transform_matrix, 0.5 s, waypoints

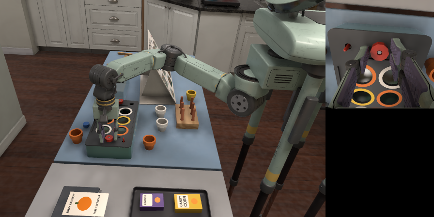R 731 77 91, 0 0 -100, 100 8 0, 35. Base. Camera 547 804 710, -1 -83 -55, -100 -2 5
matrix: -0.080 0.997 -0.002 0.731 0.997 0.080 0.001 0.077 0.001 -0.002 -1.000 0.091; gripper: 0.035
base: 0.000 0.000 0.000

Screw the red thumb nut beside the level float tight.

matrix: -0.737 0.676 -0.002 0.731 0.676 0.737 0.001 0.077 0.002 -0.001 -1.000 0.091; gripper: 0.020
